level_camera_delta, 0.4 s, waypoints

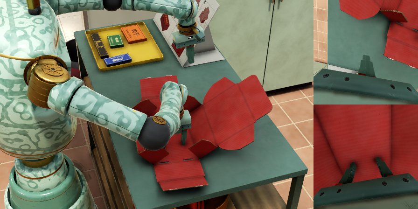R 36 1213 1303, 0 100 0, 98 0 21, 60. L 110 1087 1625, 12 99 -6, -95 9 -29, 0. Base. Camera 1228, -1 63 78, 100 2 0

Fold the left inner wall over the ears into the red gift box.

R500506499500500500499 L520504429502507491500 B500500500
